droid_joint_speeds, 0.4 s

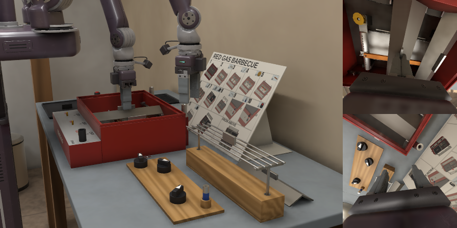R joints 30 34 34 88 0 24 20, 402 -383 179, 0 0 -100, 76 65 0, 64. L joints -58 46 36 77 0 20 -122, 275 -158 114, 1 -1 -100, 0 -100 1, 5. Torso joints 857. Base. Camera -83 -1396 439, 37 89 -27, 92 -39 -2

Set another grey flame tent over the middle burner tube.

[0.00, 0.00, 0.00, 0.00, 0.00, 0.00, 0.00, 0.32, -0.02, 0.00, 0.00, 0.00, -0.15, 0.02, 0.16, 1.00, 0.000, 0.000, 0.000, 0.000]
